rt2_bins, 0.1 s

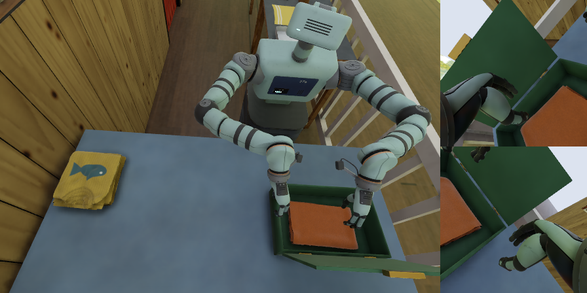R 647 -104 996, 1 0 -100, 98 18 1, 36, tips 12 15 105, 18 63 105, 3 63 105. L 677 105 1023, 8 -1 -100, -99 8 -8, 40, tips 13 -13 105, 18 -66 105, 3 -66 106. Base. Camera 881 -318 1697, -53 2 -85, -5 100 5

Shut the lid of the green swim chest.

0 122 123 130 129 124 132 137 128 128 128 128 128 128 128 128 128 130 129 136 127 120 131 115 128 128 128 128 128 128 128 128 128 128 128 128
